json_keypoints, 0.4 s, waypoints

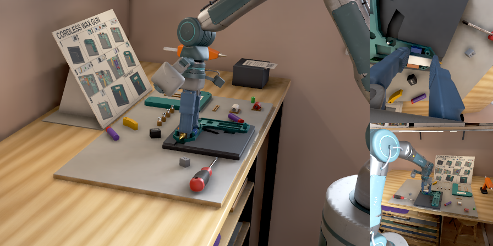R 543 -113 62, 2 20 -98, 3 98 20, 48. Base. Camera 201 1349 628, 22 -91 -35, -97 -25 5
{"arm": {"points": [541.5, -137.2, 179.6, 542.2, -146.7, 55.2, 544.3, -79.8, 68.9]}, "base": [0.0, 0.0, 0.000]}

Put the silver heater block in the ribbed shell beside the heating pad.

{"arm": {"points": [541.7, -137.3, 175.9, 542.6, -142.0, 52.5, 544.4, -84.6, 64.2]}, "base": [0.0, 0.1, 0.000]}
